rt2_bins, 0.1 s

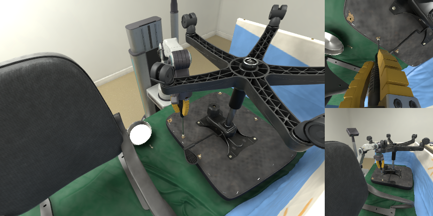R 471 -191 1002, 12 -6 -99, 65 76 4, 16. Camera 837 -494 1549, -59 33 -74, 56 82 -9

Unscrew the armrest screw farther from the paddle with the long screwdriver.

0 128 128 130 131 127 103 244
